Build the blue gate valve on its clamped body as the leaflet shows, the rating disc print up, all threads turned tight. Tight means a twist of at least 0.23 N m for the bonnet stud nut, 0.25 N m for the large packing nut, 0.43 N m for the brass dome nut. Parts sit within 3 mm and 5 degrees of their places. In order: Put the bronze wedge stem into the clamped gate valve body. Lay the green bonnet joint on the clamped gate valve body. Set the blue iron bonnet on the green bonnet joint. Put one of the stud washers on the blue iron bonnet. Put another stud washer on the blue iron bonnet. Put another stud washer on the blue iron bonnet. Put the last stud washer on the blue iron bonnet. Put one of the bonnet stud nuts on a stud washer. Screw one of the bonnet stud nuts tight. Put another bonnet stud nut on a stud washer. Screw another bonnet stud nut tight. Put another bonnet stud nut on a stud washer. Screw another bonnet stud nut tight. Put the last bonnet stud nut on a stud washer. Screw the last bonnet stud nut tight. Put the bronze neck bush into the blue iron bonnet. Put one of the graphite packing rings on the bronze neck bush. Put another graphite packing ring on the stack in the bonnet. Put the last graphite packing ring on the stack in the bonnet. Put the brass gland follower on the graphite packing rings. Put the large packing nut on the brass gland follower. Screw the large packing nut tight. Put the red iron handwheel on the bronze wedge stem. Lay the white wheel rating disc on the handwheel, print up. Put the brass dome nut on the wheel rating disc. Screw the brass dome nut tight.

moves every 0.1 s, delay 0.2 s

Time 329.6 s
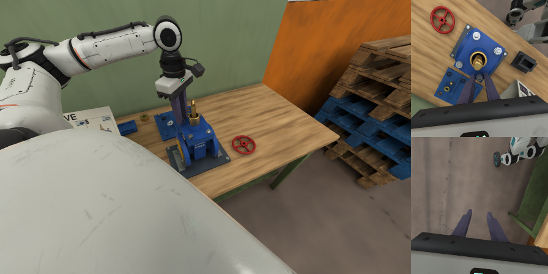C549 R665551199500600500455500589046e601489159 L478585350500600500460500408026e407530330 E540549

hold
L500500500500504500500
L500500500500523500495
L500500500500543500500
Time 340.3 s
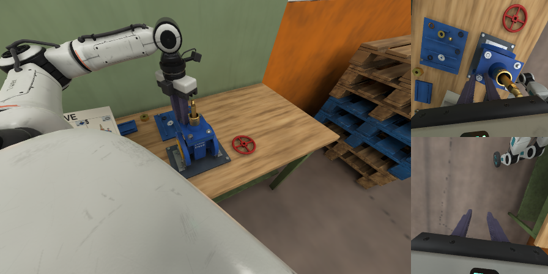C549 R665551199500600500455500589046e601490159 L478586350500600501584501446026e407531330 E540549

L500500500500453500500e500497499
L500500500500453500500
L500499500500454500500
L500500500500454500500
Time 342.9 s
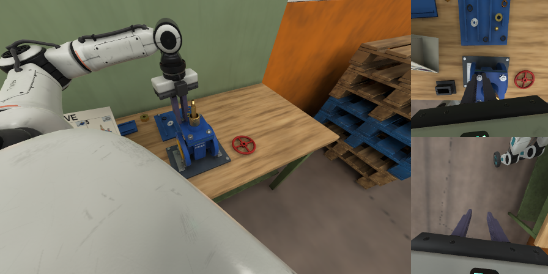C549 R665551199500600500455500589046e602490158 L478586350500600501585500552016e407531330 E540549

L500500500500527501500
L500500500500527500500
L500500500500527500500
L500500500500525501500
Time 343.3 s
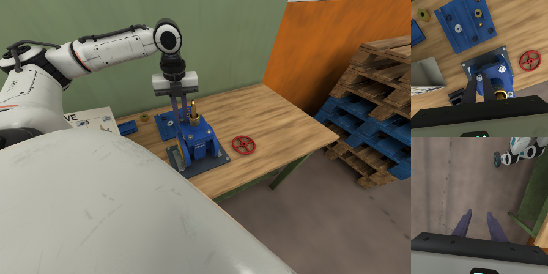C549 R665551199500600500455500589046e602490158 L478586350500600501599500515016e407531330 E540549

L500500500500517501500
hold
L500500500500503500500
hold
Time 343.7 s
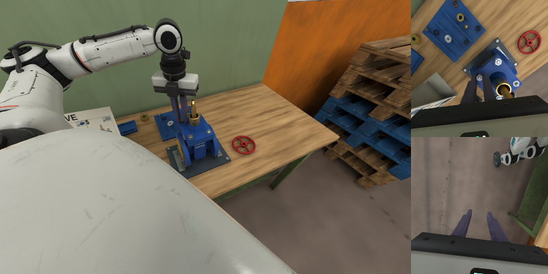C549 R665551199500600500455500589046e602490158 L478586350499600501599501484016e407532330 E540549

L500500500500502500510
hold
hold
hold
hold
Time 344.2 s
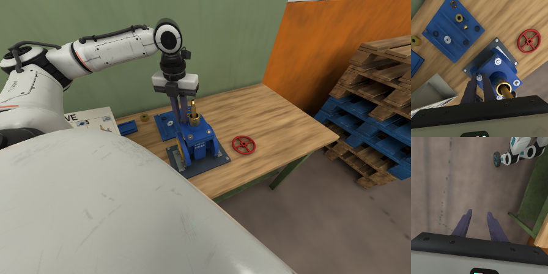C549 R665551199500600500455500589046e602490158 L478586350499600501598501482020e407531330 E540549

hold
L500490500
L500480501500499500500e503493501
L497475504499494500500
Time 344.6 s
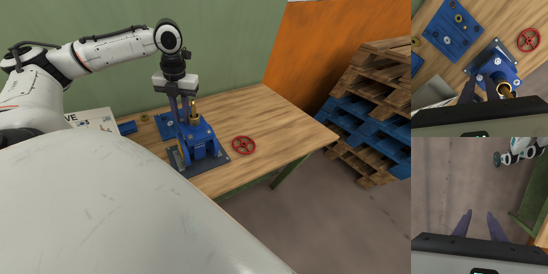C549 R665551199500600500455500589046e602490158 L478586350499600501598501481026e407531330 E540549

L494478507499489500500
L492490510499485500500
L491501512499482501500
L490507512499481501500
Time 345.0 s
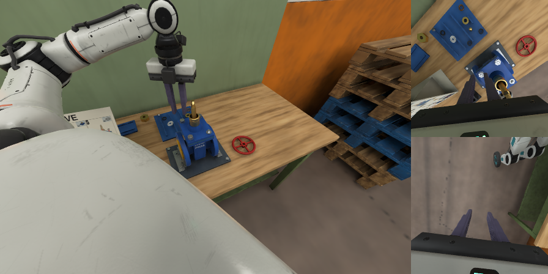C549 R665551199500600500455500589046e602490158 L476577353500600500600500492026e407529330 E540549

L490508512500481501500
L490507512500482501500
L490507512499482500500
L490508512499481500500
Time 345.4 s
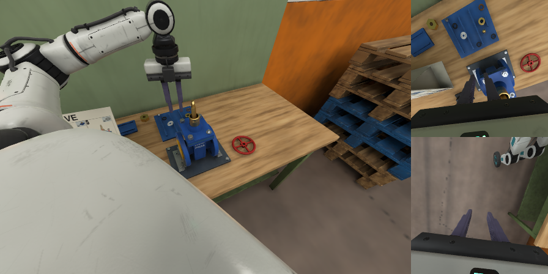C549 R665551199500600500455500589046e602490158 L472579358499600498598502521026e406530329 E540549

L490508512499481501500
L491507512499482501500
L491507512500482500500
L490507512500482500500
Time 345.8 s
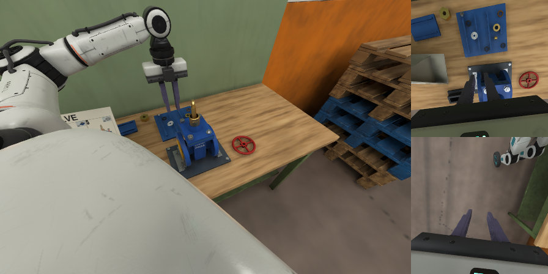C549 R665551199500600500455500589046e602490158 L468583363499600496588503547026e405531328 E540549

L490507512500482501503
L491508512499482501500
L491508512499481500500
L491507512499481500500
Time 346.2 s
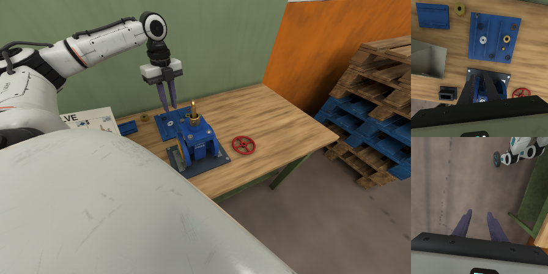C549 R665551199500600500455500589046e602490158 L463586368500600495572504569026e404532328 E540549

L490507512500482500500
L491507512500482500500
L491507512499482500500
L491507513499482500500
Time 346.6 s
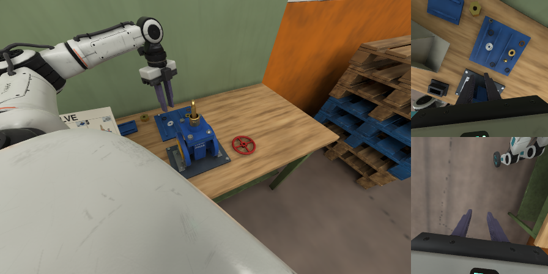C549 R665551199500600500455500589046e602490158 L459589373501600494550505587029e403532327 E540549

L491508513499482500500
L491508512500481500500
L491507512500481500500
L491507512500482499500
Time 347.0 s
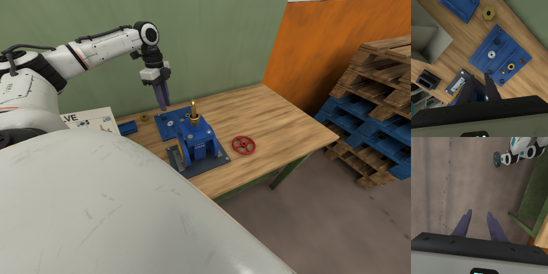C549 R665551199500600500455500589046e602490158 L455592379504600492524507597029e404533327 E540549

L491507512499482499500
L490507513500482499500
L491507513500482500500
L491507512500481500500
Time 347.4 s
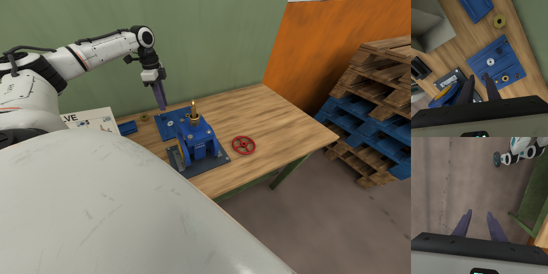C549 R665551199500600500455500589046e602490158 L451596384507600493496507600029e403533327 E540549

L491507513500481499500
L491507513500482499500
L491508513500482499500
L491508513500482499500
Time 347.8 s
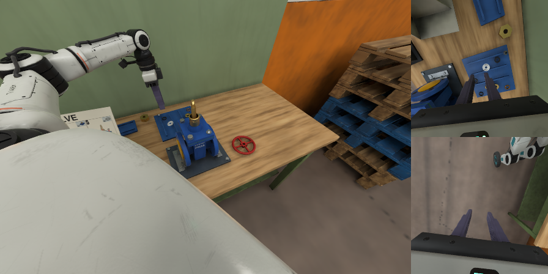C549 R665551199500600500455500589046e602490158 L447599390510599495468508594029e404534327 E540549

Re500500501 L491507513500482499500e501497501
L491507513500482499500
L491506514501481499500
L491508513501481499500
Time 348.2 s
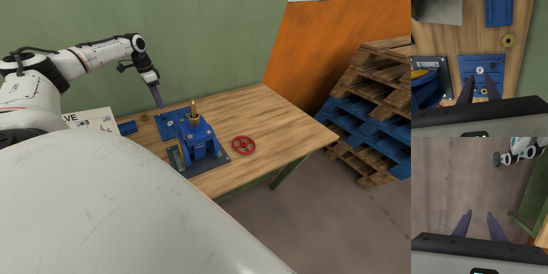C549 R665551199500600500455500589046e602490158 L443602395512599497444509582029e404534328 E540549

L491507513501482499500
L490507513500482499500
L490507513500482499500
L491507513501481499500
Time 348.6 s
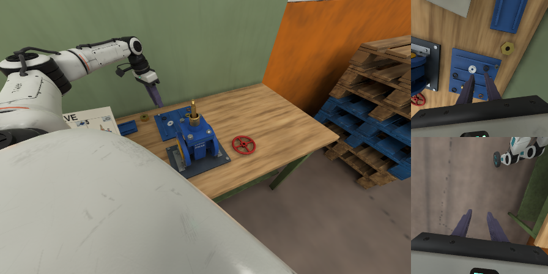C549 R665551199500600500455500589046e602490159 L439605401514599502423510563029e405534329 E540549

L491507513501481499500
L490507514501482499500
L490508514500482499500
L490508513500482499500
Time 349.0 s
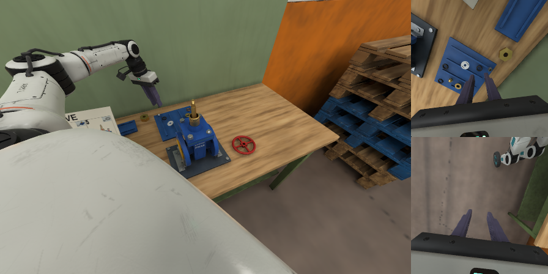C549 R665551199500600500455500589046e602490159 L434608407515599506409511539029e406535330 E540549

L491509513501482499500
L491517512501483500500
L491525510500485500500
L495527506500491500500
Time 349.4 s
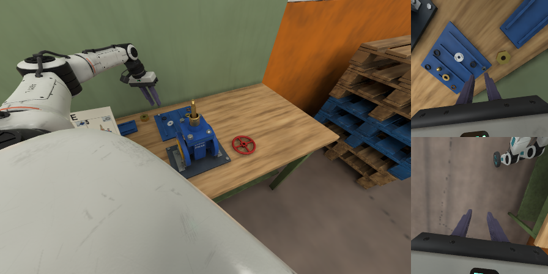C549 R665551199500600500455500589046e601490159 L430612412514598510402513513029e409536331 E540549

L498524502
L500514500
hold
hold
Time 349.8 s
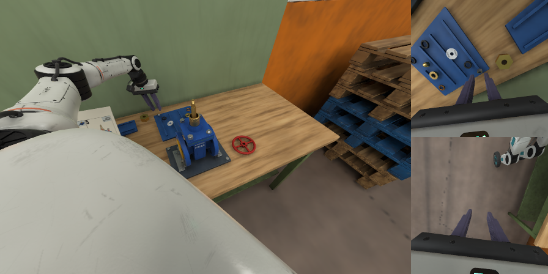C549 R665551199500600500455500589046e601490158 L428623414513598512401513502029e413540333 E540549

hold
hold
L500509500500500499500
L500517500500500498500
L502518500
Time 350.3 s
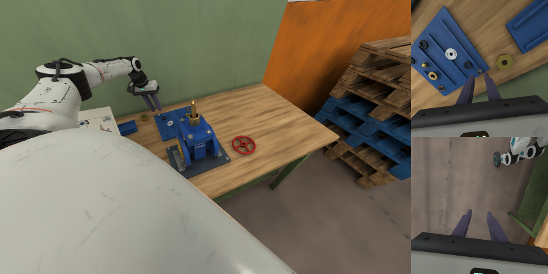C549 R665551199500600500455500589046e601490159 L428623414513598512401513502029e413540333 E540549

L502515501e507502503
L501509501e505502503
Le502501502
L500501500
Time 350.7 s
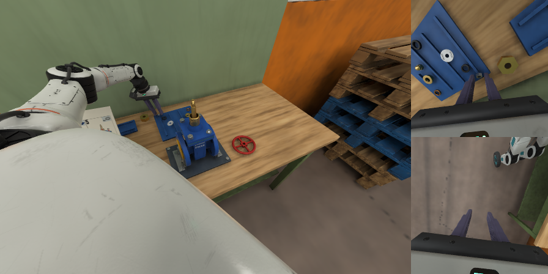C549 R665551199500600500455500589046e601490159 L429630414515598512401514502029e415542334 E540549

hold
hold
L500500500500500500482
hold
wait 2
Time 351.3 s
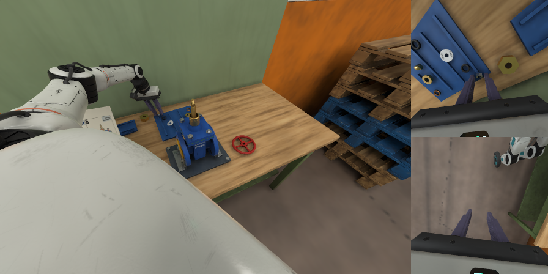C549 R665551199500600500455500589046e601490159 L429631415515598512401514502029e416543335 E540549

hold
hold
L500493500500500500494
L500485500500501500500
L503477500501504500500
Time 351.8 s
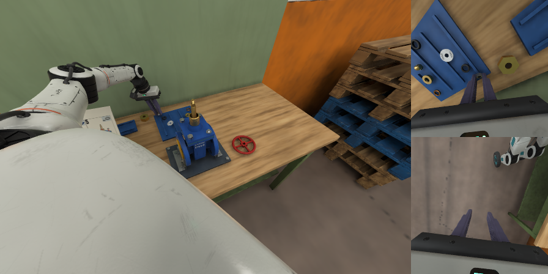C549 R665551199500600500455500589046e601490159 L429631415515598512401514502016e416543335 E540549

L508475499502508501500
L512483499504512501500
L514493499505516501500
L516499499505517501500
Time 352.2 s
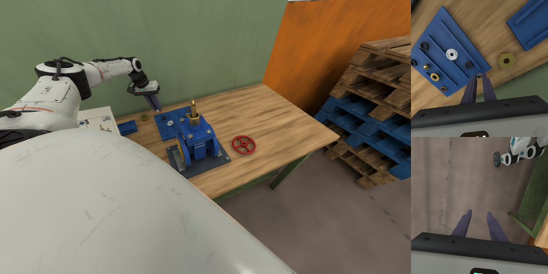C549 R665551199500600500455500589046e601490159 L431622415515598513401514509016e412539333 E540549

L516501499506517501500
L516502498506517500500
L516502498506517500500
L517501499506518500500
